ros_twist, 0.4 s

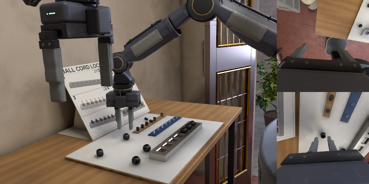R 615 -102 65, 0 0 -100, -97 -25 0, 31. L 418 342 297, 0 0 -100, 0 -100 0, 110. Camera 151 675 369, 45 -87 -20, -89 -45 -5

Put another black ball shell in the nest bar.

right_twist: {linear: {x: -0.002, y: -0.001, z: -0.042}, angular: {x: 0.00, y: 0.00, z: 0.02}}
right_gripper: {position: 0.031}
left_twist: {linear: {x: -0.001, y: 0.000, z: 0.000}, angular: {x: 0.00, y: 0.00, z: 0.00}}
left_gripper: {position: 0.110}
